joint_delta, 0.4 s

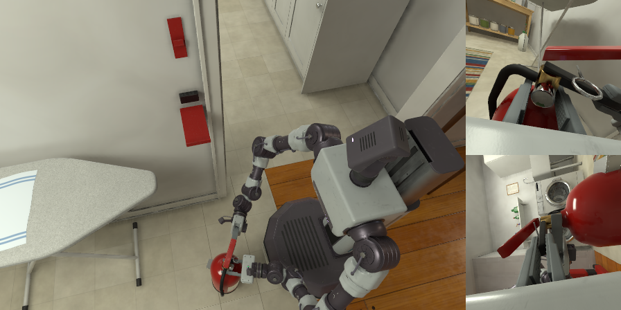R joints 27 33 -85 79 27 35 -48, 470 7 536, 44 89 13, 10 9 -99, 11. L joints 30 27 -106 85 69 -17 -135, 524 61 508, 93 -35 -8, -35 -94 4, 37. Torso joints 460. Camera 527 305 1863, -11 -49 -86, -97 23 0

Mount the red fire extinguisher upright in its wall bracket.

R494487505476521534503489 L499496496492511512485463 T534
